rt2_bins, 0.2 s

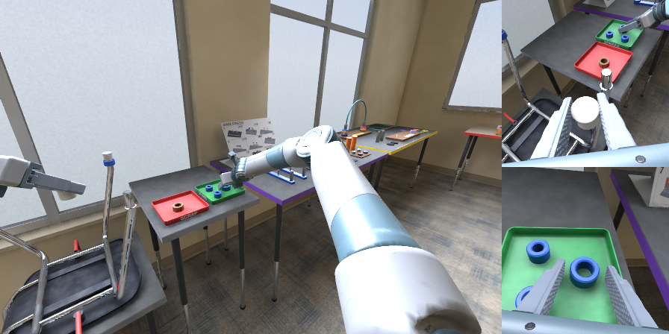R 856 -641 30, 76 -23 -61, -29 -96 0, 61. L 754 -87 248, 43 -65 -62, -83 -55 0, 36. Base. Camera 122 -68 478, 66 -66 -36, -71 -71 0

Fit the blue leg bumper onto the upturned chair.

0 131 127 126 128 128 128 134 128 128 128 128 128 128 255 128 128 128
